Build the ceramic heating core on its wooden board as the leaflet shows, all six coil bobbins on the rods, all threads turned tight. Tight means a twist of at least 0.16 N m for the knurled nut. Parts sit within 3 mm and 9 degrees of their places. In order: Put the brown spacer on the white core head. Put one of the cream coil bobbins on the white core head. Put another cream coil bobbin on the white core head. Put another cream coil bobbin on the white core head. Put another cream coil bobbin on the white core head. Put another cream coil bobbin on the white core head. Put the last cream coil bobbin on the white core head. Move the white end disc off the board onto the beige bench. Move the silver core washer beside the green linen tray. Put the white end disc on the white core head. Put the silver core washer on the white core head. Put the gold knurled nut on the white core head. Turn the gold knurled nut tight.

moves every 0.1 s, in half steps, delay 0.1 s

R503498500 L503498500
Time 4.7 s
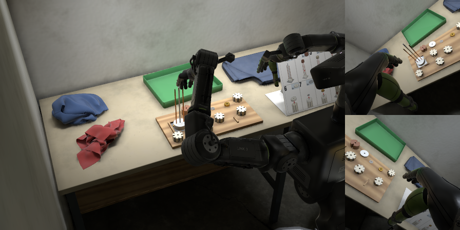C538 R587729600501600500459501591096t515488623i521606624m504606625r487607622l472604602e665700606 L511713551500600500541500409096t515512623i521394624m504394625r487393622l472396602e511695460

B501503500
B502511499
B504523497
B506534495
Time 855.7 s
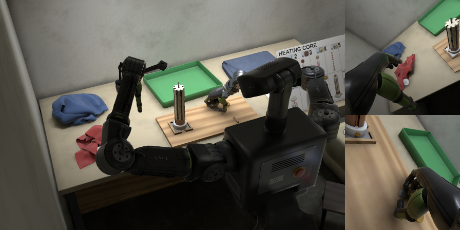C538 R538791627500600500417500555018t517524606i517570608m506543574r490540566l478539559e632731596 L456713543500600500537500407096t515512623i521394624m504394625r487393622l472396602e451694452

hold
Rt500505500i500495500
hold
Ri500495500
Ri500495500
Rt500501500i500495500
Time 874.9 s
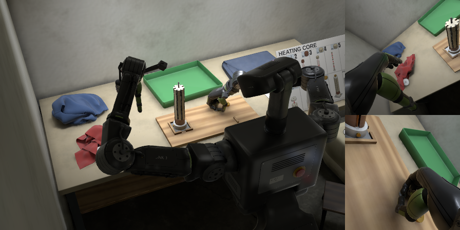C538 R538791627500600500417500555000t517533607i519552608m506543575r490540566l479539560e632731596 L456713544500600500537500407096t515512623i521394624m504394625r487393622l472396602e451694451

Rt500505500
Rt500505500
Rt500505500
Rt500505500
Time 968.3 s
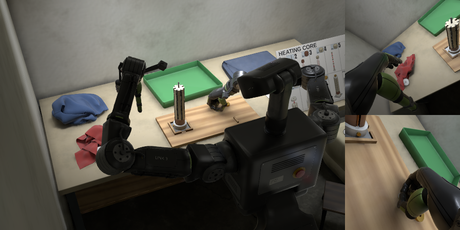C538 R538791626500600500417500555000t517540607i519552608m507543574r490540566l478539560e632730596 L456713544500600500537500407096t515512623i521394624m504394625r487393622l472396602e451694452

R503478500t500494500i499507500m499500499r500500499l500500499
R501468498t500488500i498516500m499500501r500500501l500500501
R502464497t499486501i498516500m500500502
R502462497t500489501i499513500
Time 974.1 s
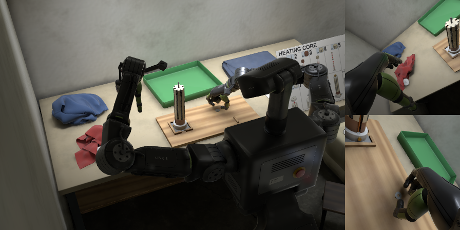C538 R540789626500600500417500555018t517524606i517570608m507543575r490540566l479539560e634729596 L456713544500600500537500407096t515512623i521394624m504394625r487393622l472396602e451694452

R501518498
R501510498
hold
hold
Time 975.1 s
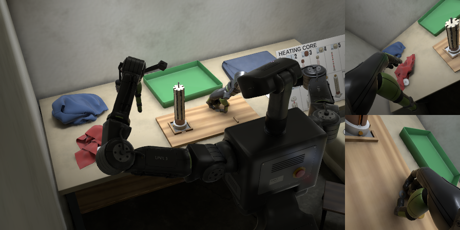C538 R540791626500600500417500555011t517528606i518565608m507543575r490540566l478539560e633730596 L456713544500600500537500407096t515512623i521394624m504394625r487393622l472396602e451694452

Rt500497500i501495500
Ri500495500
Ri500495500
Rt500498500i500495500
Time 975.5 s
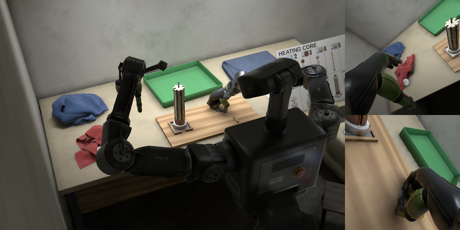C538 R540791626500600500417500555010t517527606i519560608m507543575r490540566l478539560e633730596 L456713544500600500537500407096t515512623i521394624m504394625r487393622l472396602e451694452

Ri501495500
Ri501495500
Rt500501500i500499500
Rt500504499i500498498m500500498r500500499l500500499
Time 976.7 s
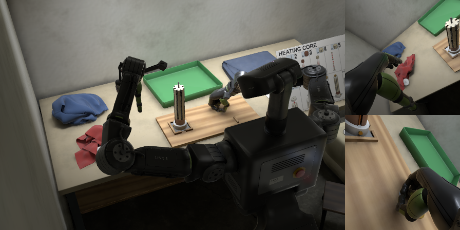C538 R540791626500600500417500555000t517535607i519551608m507543574r491540566l479539559e633730596 L456713544500600500537500407096t515512623i521394624m504394625r487393622l472396602e451694452

Rt500505500
Rt500505500
Rt500505500
Rt500502498i500497498
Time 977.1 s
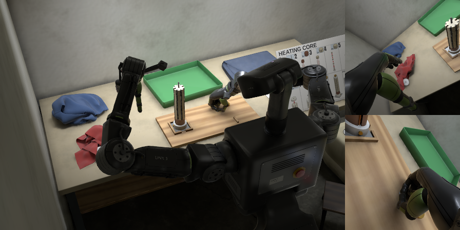C538 R540791626500600500417500555000t517539607i519551608m507543574r491540566l479539559e633730596 L456713543500600500537500407096t515512623i521394624m504394625r487393622l472396602e451694452

R503492500t500500499i500499499
R503480500t500493500i499507500
R503468500t500487500i498516500
R504462498t500486501i498517500
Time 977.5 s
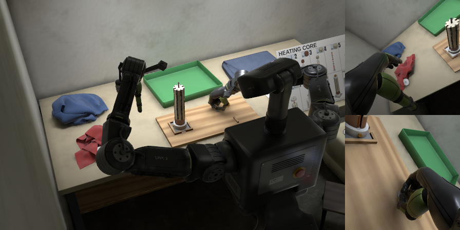C538 R540788626500600500417500555001t517534607i518558608m507543574r491540566l479539559e634728596 L456713544500600500537500407096t515512623i521394624m504394625r487393622l472396602e451694452

R502462497
R501464498t500494500i499506500
R501474498t500498499i500502500
R503486500i500501500
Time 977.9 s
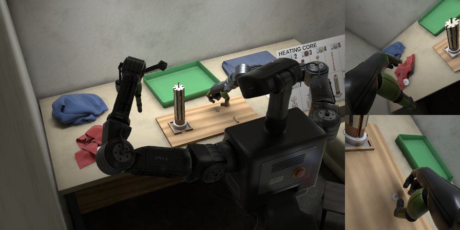C538 R540781626500600500417500555018t517524607i517570608m507543574r491540566l479539559e634725596 L456713543500600500537500407096t515512623i521394624m504394625r487393622l472396602e451694452

hold
hold
hold
R501514498
R501532498
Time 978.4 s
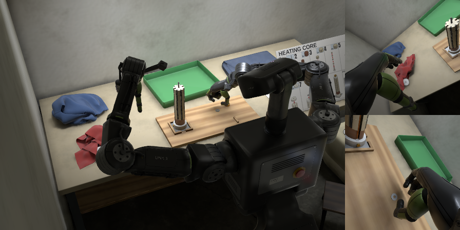C538 R540781626500600500417500555018t517524606i517570608m507543574r491540566l479539559e634725596 L456713544500600500537500407096t515512623i521394624m504394625r487393622l472396602e451694452

R501540498
R503538500e496510502
R503528500e494508501
R503518500
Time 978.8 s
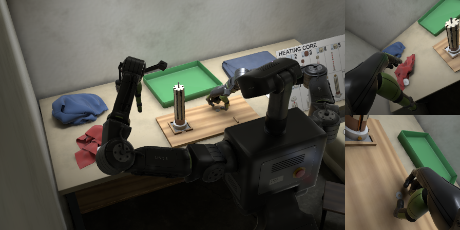C538 R540789626500600500417500555018t517524606i517570608m507543574r491540566l479539559e634729596 L456713544500600500537500407096t515512623i521394624m504394625r487393622l472396602e451694452

hold
R503500500
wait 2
Rt500505500i500495500
hold
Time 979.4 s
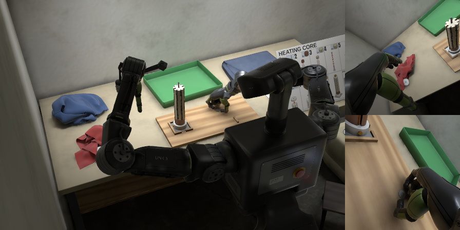C538 R540791626500600500417500555018t517524606i517570608m507543574r491540566l479539559e634730596 L456713544500600500537500407096t515512623i521394624m504394625r487393622l472396602e451694452

Ri500495500
Ri501495500
Ri501495500
Rt500497500i501495500
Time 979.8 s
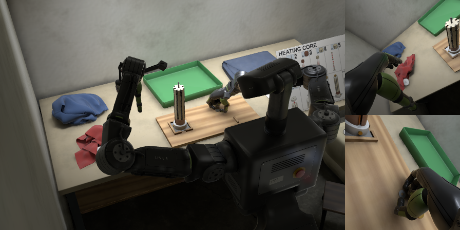C538 R540791626500600500417500555010t517529606i517565608m507543574r491540566l479539559e634730596 L456713544500600500537500407096t515512623i521394624m504394625r487393622l472396602e451694452

Rt500496500i500495500
Ri500495500
Ri500495500
Ri501495500
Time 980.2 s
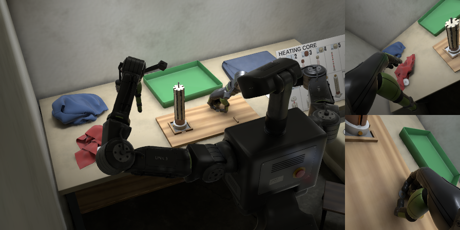C538 R540791626500600500417500555010t517526606i518558608m507543574r491540566l479539559e634730596 L456713544500600500537500407096t515512623i521394624m504394625r487393622l472396602e451694452

Ri501495500
Rt500501499i500499499
Rt500505499i500498498m500500499r499500499l500500499
Rt500505500i500498500m499500500r499500500l500500501
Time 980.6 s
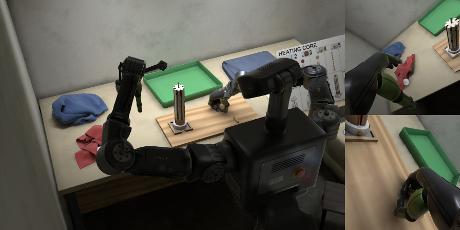C538 R540791626500600500417500555008t517525606i519553608m507543574r491540566l479539559e634730596 L456713544500600500537500407096t515512623i521394624m504394625r487393622l472396602e451694452

hold
Rt500504501r500500501l500500501
Rt500505500m500500501
Rt500505500
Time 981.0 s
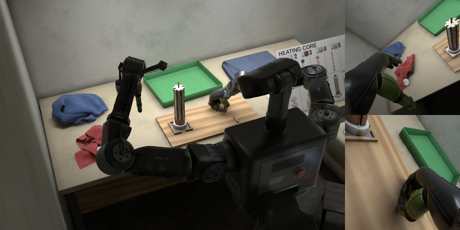C538 R540791626500600500417500555002t517531606i519552608m506543574r490540566l479539560e634730596 L456713544500600500537500407096t515512623i521394624m504394625r487393622l472396602e451694452

Rt500505500
Rt500505500
Rt500505500
Rt500505500
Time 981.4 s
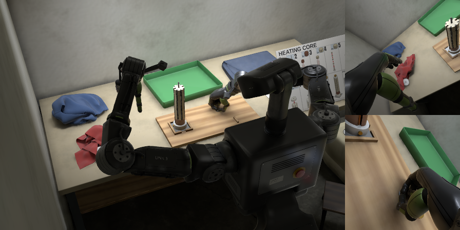C538 R540791626500600500417500555000t517537607i519551608m506543574r490540566l478539560e634730596 L456713544500600500537500407096t515512623i521394624m504394625r487393622l472396602e451694452

Rt500505500
Rt501502498i501497498m500500499r500500499l501500499
Rt501502498m500500497r500500497l501500497
R503492500t501500498i500498498m500500498r500500498l501500498
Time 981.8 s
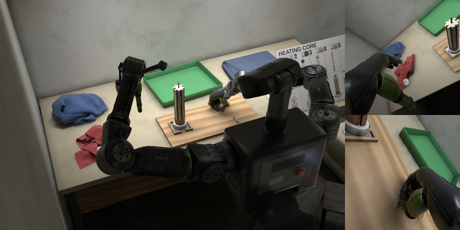C538 R540791626500600500417500555000t517540607i519552608m506543574r490540566l479539560e634730596 L456713544500600500537500407096t515512623i521394624m504394625r487393622l472396602e451694452

R503480500t500494500i499507500
R501468498t500488500i498516500m500500502r500500502l500500502
R502462497t499487499i498517500
R502462497t499489500i498513500
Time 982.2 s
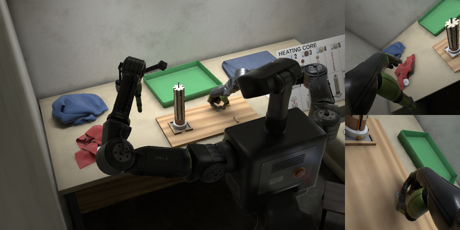C538 R540786626500600500417500555009t517530606i518564608m506543573r490540566l479539559e634727596 L456713544500600500537500407096t515512623i521394624m504394625r487393622l472396602e451694452

R503464500
R503474500t500497501
R503486500
hold
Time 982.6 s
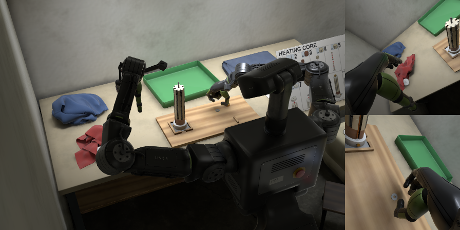C538 R540780626500600500417500555018t517524606i517570608m506543574r490540566l479539560e634725596 L456713544500600500537500407096t515512623i521394624m504394625r487393622l472396602e451694452

R501498498
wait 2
R501516498
R501532498
R504540498e496516502
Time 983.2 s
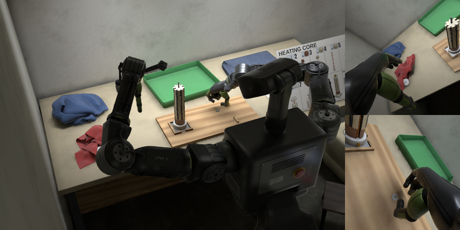C538 R539784626500600500417500555018t517524606i517570608m506543574r490540566l479539560e634727596 L456713543500600500537500407096t515512623i521394624m504394625r487393622l472396602e451694452

R503538500e497512500
R503530500
R502520497
hold
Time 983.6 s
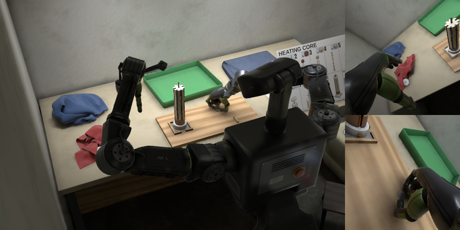C538 R540791626500600500417500555018t517524607i517570608m506543574r490540566l479539560e634730596 L456713544500600500537500407096t515512623i521394624m504394625r487393622l472396602e451694452

R503500500
hold
hold
Rt501505500i501495500
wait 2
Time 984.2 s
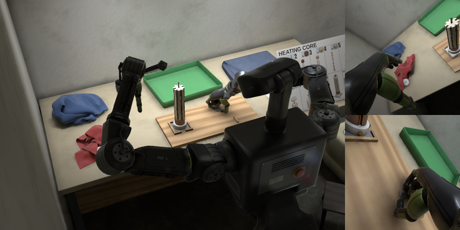C538 R540791626500600500417500555017t517525607i517570608m506543574r490540566l479539560e634730596 L456713544500600500537500407096t515512623i521394624m504394625r487393622l472396602e451694452

Rt500502500i500495500
Ri500495500
Rt499501500i500495500
Rt500502500i501495500
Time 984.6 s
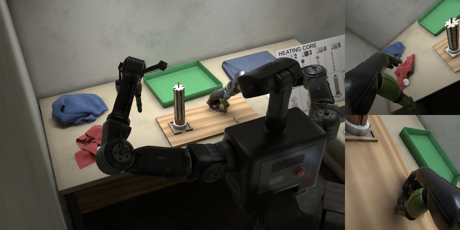C538 R540791626500600500417500555008t518530607i518562608m506543574r490540566l479539560e634730596 L456713544500600500537500407096t515512623i521394624m504394625r487393622l472396602e451694452

Rt500503500i501495500
Rt500504500i501495500
Rt500504500i500495500
Rt500504500i500495500
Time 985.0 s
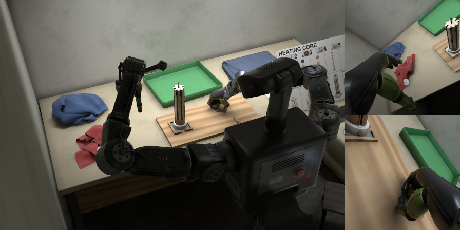C538 R540791626500600500417500555003t518532607i519558608m506543574r490540566l479539560e634730596 L456713544500600500537500407096t515512623i521394624m504394625r487393622l472396602e451694452

Ri500495500
Rt500503500
Rt500501499i500498499r500500499l500500499
Rt500503498i501496498m500500497r500500497l500500497
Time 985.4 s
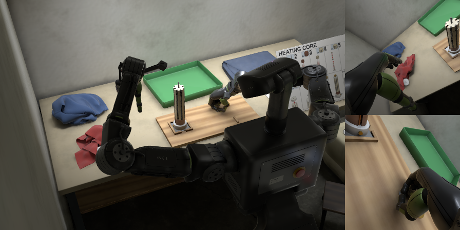C538 R540791626500600500417500555000t518537607i519552608m506543574r490540566l479539560e634730596 L456713544500600500537500407096t515512623i521394624m504394625r487393622l472396602e451694452

Rt500503498i501495498l501500497
Ri501496498m500500497r500500497
Ri500499500m500500497r500500497l501501498
Ri500499499m500500497l500500498
R501496498t500502500
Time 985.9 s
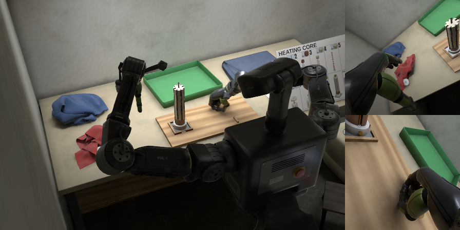C538 R540791626500600500417500555000t517538606i520549607m506543570r490540562l479539556e634730596 L456713544500600500537500407096t515512623i521394624m504394625r487393622l472396602e451694452

R501486498t500498501i499504500m500500501r500501500l501500500
R501472498t500492502i498513501m500500502r500500502l500500502
R503464500t499487501i497519501m500499504r500500504l500500504
R504460498t500488500i498516500r500500504
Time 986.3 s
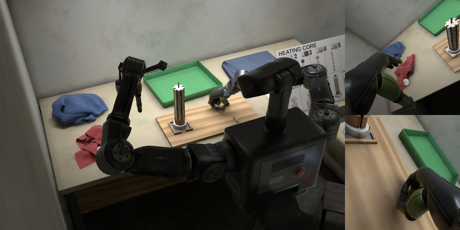C538 R539789626500600500417500555000t517536606i519554607m506543569r490540562l479540556e634729596 L456713544500600500537500407096t515512623i521394624m504394625r487393622l472396602e451694452

R504464498t500492500m500500502r500500502
R503468500t500497500m500501503r500500502l500500501
R501480498t500499500r500500501
hold
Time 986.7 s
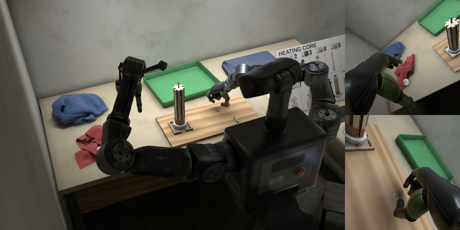C538 R540781626500600500417500555017t517524607i517570607m506543573r490540566l478539559e634725596 L456713544500600500537500407096t515512623i521394624m504394625r487393622l472396602e451694452

hold
R501514498
R503532500
R503540500
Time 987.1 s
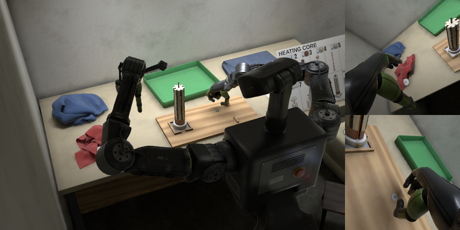C538 R539782625500600500417500555018t517524607i517570607m506543575r490540566l478539559e634726596 L456713543500600500537500407096t515512623i521394624m504394625r487393622l472396602e451694452

R503538500e496512502
R501528498
R501518498
R504508498
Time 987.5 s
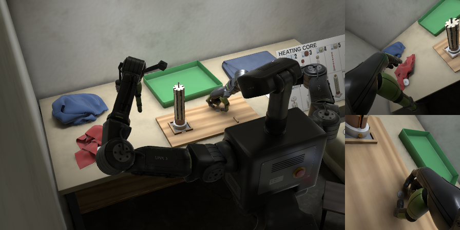C538 R539790625500600500417500555018t517524607i517570607m506543575r490540566l478539559e633729596 L456713544500600500537500407096t515512623i521394624m504394625r487393622l472396602e451694452

hold
R503498500
hold
Rt500505499i500495500
hold
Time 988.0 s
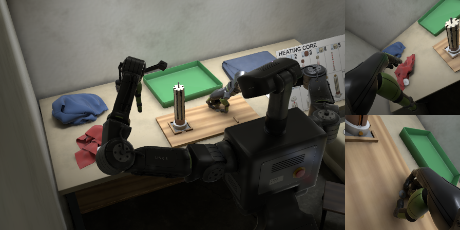C538 R540791625500600500417500555017t517525607i517569607m506543575r490540566l478539559e634730596 L456713544500600500537500407096t515512623i521394624m504394625r487393622l472396602e451694452

Rt500505500
Ri500495500
Ri500495500
Rt500501500
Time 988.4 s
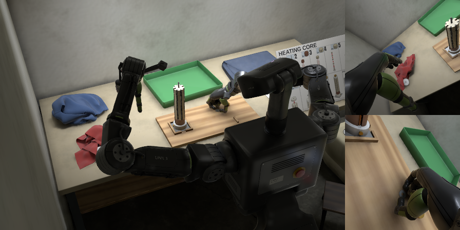C538 R540791625500600500417500555009t517530607i518564608m506543575r490540566l478539559e634730596 L456713544500600500537500407096t515512623i521394624m504394625r487393622l472396602e451694452

Rt500502500i500495500
Rt500503500i500495500
Rt500504500i500495500
Rt501504500i501495500
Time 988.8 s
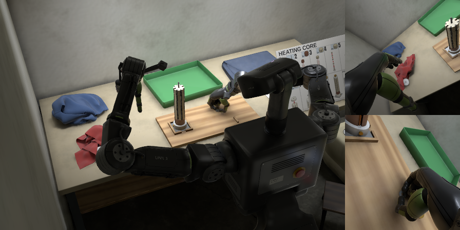C538 R540791625500600500417500555004t517532607i518558608m506543575r490540566l478539559e634730596 L456713544500600500537500407096t515512623i521394624m504394625r487393622l472396602e451694452

Ri501495500
Rt500503500i501495500
Rt500503500
Rt500503500
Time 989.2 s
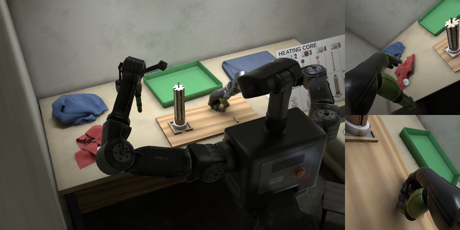C538 R540791625500600500417500555000t518536607i519552608m506543575r490540566l478539559e634730596 L456713544500600500537500407096t515512623i521394624m504394625r487393622l472396602e451694452

Rt500503500
Rt500505500
hold
Rt500501499i500498499m500500499
Rt500502498i500496498m500500497r500500498l501500498
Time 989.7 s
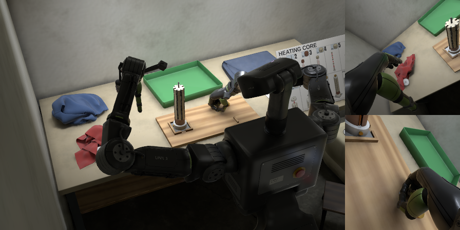C538 R540791625500600500417500555000t518540607i519552609m506543575r490540566l478539559e634730596 L456713544500600500537500407096t515512623i521394624m504394625r487393622l472396602e451694452

R503496500i500497498m500500498
R503486500t500498499i500502499
R503472500t500491500i499512500m500500501r500500501l500500501
R502464497t499486500i498516500m500500502l500500502
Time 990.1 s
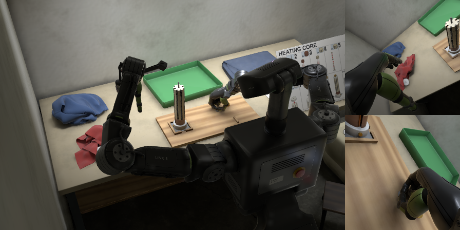C538 R540788626500600500417500555000t517537606i519554607m507543573r490540564l479539558e634728596 L456713544500600500537500407096t515512623i521394624m504394625r487393622l472396602e451694452

R502462497t500488499i498516500
R501462498t500491501
R503468500t500496500
R501480498
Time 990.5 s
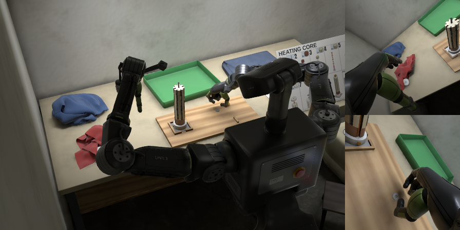C538 R540782625500600500417500555017t517525606i517569607m507543574r490540566l479539559e634726596 L456713543500600500537500407096t515512623i521394624m504394625r487393622l472396602e451694452

hold
hold
R503498500
R503502500
R503516500
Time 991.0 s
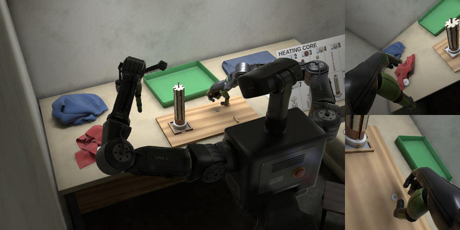C538 R540780625500600500417500555018t517524606i517570607m507543574r490540566l479539559e634725596 L456713544500600500537500407096t515512623i521394624m504394625r487393622l472396602e451694452

R503530500
R503538500
R504538498
R504530498e500508500
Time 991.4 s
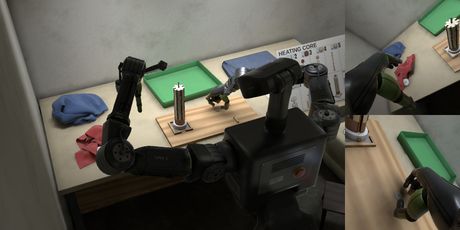C538 R540787626500600500417500555018t517524606i517570607m507543574r490540566l479539559e634728596 L456713544500600500537500407096t515512623i521394624m504394625r487393622l472396602e451694452

R503520500
hold
hold
hold
